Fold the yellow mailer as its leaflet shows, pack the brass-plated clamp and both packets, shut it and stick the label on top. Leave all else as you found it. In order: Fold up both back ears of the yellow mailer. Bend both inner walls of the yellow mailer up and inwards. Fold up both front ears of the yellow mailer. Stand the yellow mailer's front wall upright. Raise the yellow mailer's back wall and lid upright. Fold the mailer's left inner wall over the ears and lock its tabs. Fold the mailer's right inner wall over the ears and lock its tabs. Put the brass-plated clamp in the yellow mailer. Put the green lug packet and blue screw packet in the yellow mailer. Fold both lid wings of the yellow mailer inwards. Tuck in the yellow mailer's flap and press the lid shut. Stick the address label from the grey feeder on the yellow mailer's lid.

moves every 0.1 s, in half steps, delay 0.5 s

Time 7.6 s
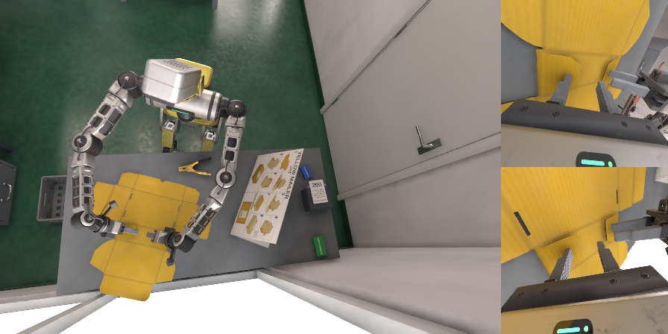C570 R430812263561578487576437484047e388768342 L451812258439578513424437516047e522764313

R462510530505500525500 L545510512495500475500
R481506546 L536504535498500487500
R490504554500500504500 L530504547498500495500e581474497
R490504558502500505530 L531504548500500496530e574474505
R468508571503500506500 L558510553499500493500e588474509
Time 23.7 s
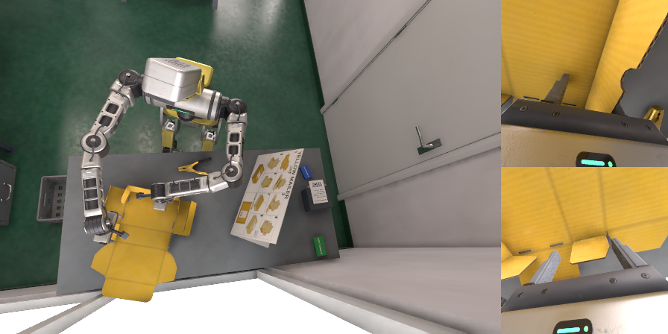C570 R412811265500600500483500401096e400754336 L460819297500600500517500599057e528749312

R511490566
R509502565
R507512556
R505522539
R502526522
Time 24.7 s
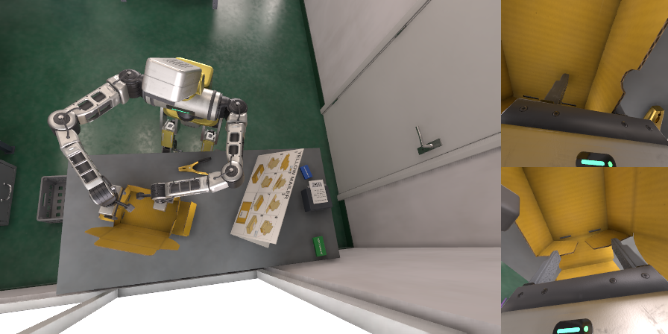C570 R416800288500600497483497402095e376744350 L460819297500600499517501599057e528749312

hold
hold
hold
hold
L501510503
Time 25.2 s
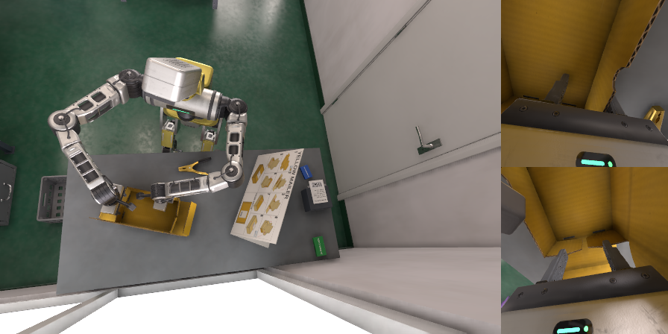C570 R417801290500600499483499401066e376745349 L459819297500600499517501599057e528749312

L502486510
L502440513e511464506
L503396511504498500540e511442510
L509386505502486501540e514440512
L516398495504470502540e525450513
L532422478503444506500e539462511
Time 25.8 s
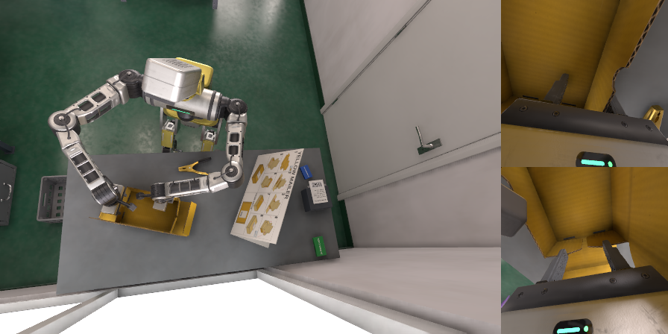C570 R417801290500600499483499401066e377745349 L460819297500600500517500599058e528749312

L545448465504418509500e553474512
L553464455504404509500e557484512
L551470450507402508504e550486512
L547482441509402505500e533488510
L541494434510402503500
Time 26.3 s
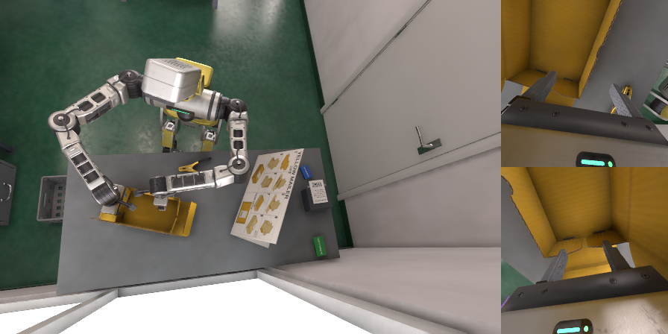C570 R417801290500600499483499402066e376744349 L462794299498600503502497600100e532737315

L538508432512406504500
L533524436512418504500
L520564456509446505500
L506602480503476506500e512542490
L496614495503494508500e508548488
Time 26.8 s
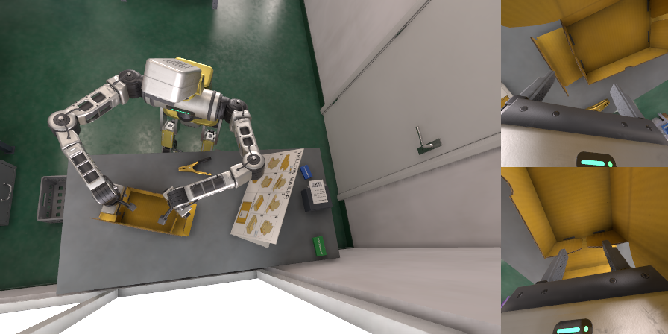C570 R417801290500600499483499402066e376744349 L476785286489599503425490565104e545732318

L488602501503500508500e503546490
L481566502
L478526502498500504500
L474484502500500509500
L469458504503500515500
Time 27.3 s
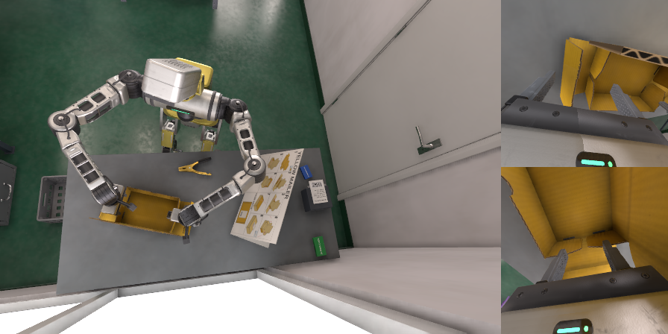C570 R417801290500600499483499402066e376744349 L481800275483598503403482518104e548738316

L452442506506502528500
L444440509506500537500
L452450506501496546500
L467466503496492555500e562530514
L488484498492488554500e575540521
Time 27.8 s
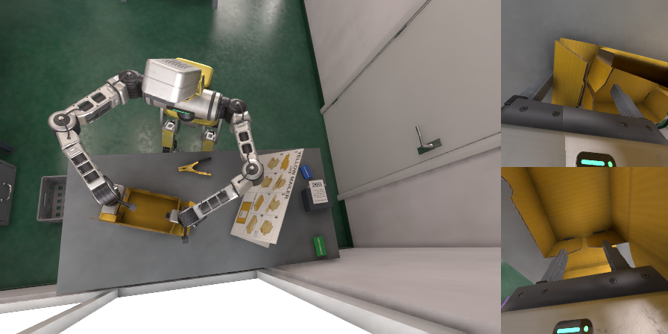C570 R418801290500600499483499402066e376745349 L477808276476597504405476518104e547745315

L503498495489486546478e574540527
L511512492484484526500
L514520491480482503460
L501522494473482470476
L491528495464484439493
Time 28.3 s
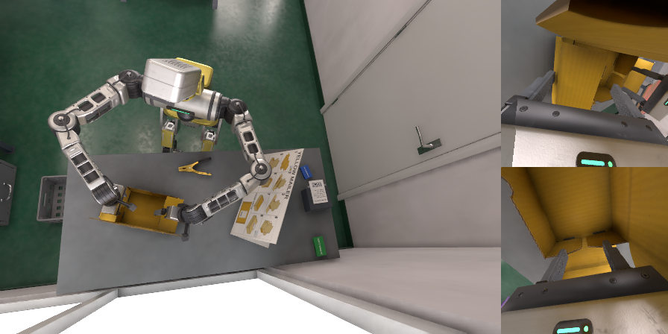C570 R418801290500600499483499402066e376745349 L466796278441581503420441515104e555748317

L489534490459486422500
L498540483460488421497
L508546475469494425500e371456485
L514544473480498435483e386480490
L517538475491500457500e431502494
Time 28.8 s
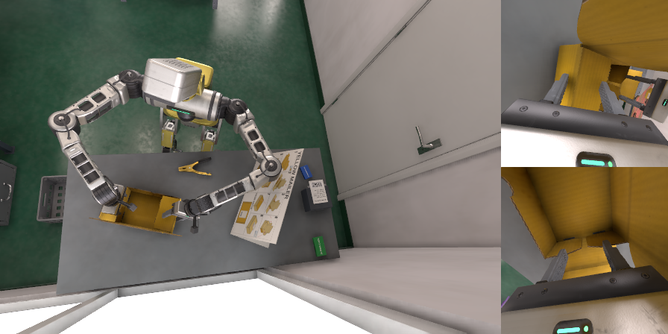C570 R418801290500600499483499402066e376744349 L468799277441578478419443516055e565748321

L515534481498500481490e471512494
L515526485500498496484
L509526487499498497490
L505524487499498497490
L504524488
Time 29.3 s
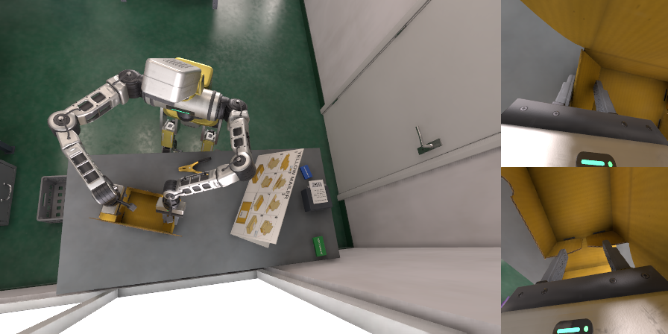C570 R418801290500600499483499401066e377744349 L468809272498588452402508519036e535732316

L501528489
L499536488
L499542488500498496496
L499542493500498496510
L498538495
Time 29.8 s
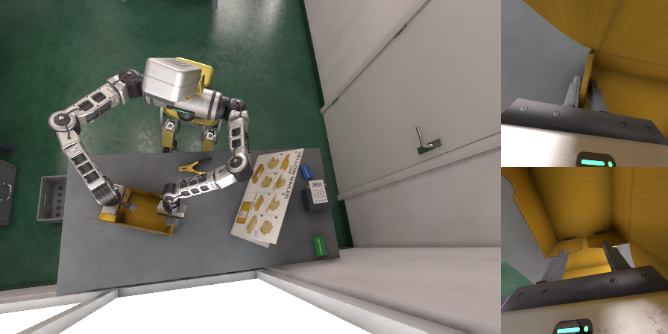C570 R418801290500600499483499402066e377744349 L471812270500588452402511519016e533734316

L500532496500498496500
L500532496
L500532496
L501532494
hold
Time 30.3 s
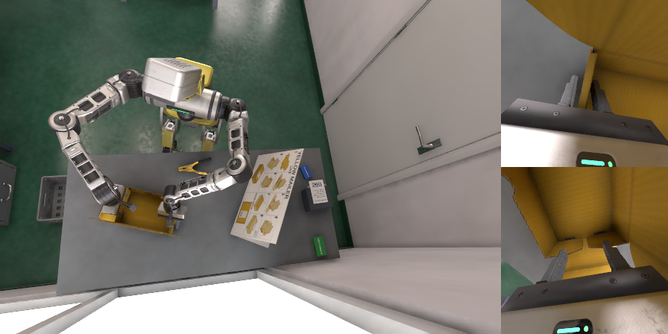C570 R418801290500600499483499401066e377744349 L471816269500588452402511519026e533737315

L501532494499498497493
L501530494
L504516493
L503502495496498498515
L501488498499498511500
R498518499 L495480504500498522500
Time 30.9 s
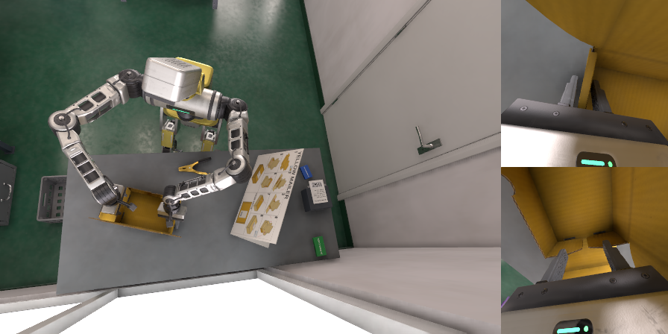C570 R418801290500600499483499401066e377745349 L471817269500588453403511520026e532737315

L497484505500498518500e529488506
hold
hold
hold
hold
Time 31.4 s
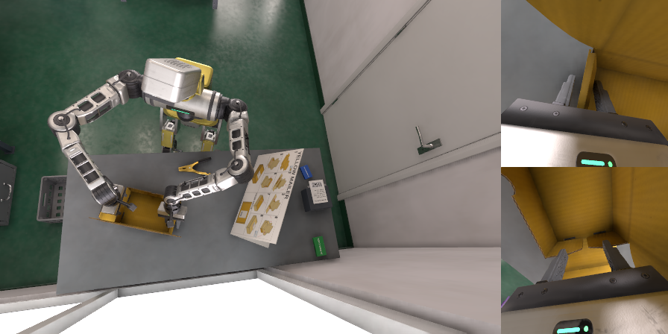C570 R418801290500600499483499401066e376744349 L471815270496589454402505519035e534737315

hold
hold
hold
L500504496
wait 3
L498500495498502486494
L497500492497502476484
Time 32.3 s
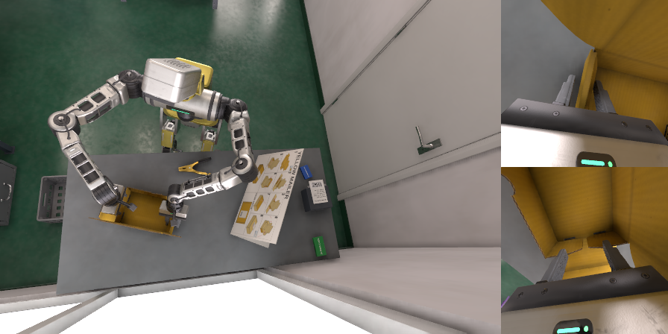C570 R418801290500600499483499401066e376744349 L470813271491588453402500519035e538735316

L497504489497502480500
L501512489499502493492
L502512492
L500516496
L499522493
L498530490
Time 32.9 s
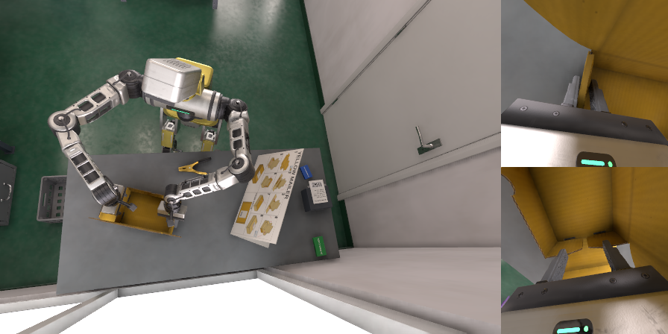C570 R418801290500600499483499401066e377744349 L470813270498588452402509520020e533735315

L498538490
L499540493500498496500
L498538495
L499534497500498496510
L499536497
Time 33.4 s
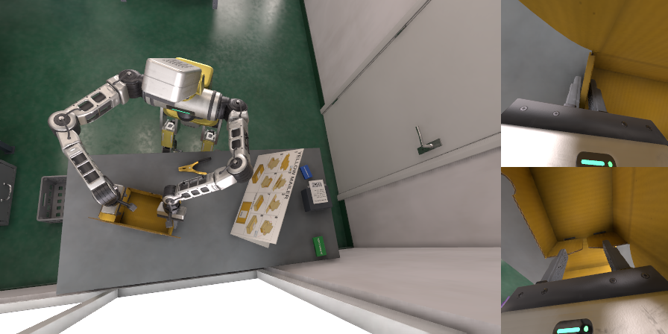C570 R418801290500600499483499402066e377744349 L470813269499588452403511521015e533736315

L500534496
L500532496
L500532496
L500534496
hold
